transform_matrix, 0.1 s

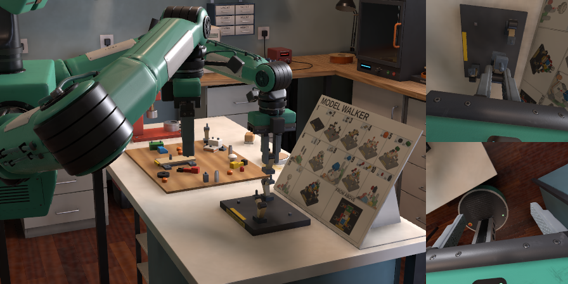R 398 -299 1110, 0 0 -100, -14 -99 0, 110. L 663 18 953, -1 0 -100, 99 10 -1, 17. Base. Camera 215 -1369 1425, 20 94 -28, 98 -21 -1
right matrix: 0.990 -0.141 0.000 0.398 -0.141 -0.990 0.003 -0.299 0.000 -0.003 -1.000 1.110; gripper: 0.110
left matrix: -0.101 0.995 -0.011 0.663 0.995 0.101 0.004 0.018 0.005 -0.010 -1.000 0.953; gripper: 0.017
base: 0.000 0.000 0.000

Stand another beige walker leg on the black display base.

right matrix: 0.990 -0.141 0.000 0.398 -0.141 -0.990 0.004 -0.299 0.000 -0.004 -1.000 1.110
left matrix: -0.153 0.988 -0.005 0.684 0.988 0.153 -0.006 -0.021 -0.005 -0.006 -1.000 0.932; gripper: 0.000
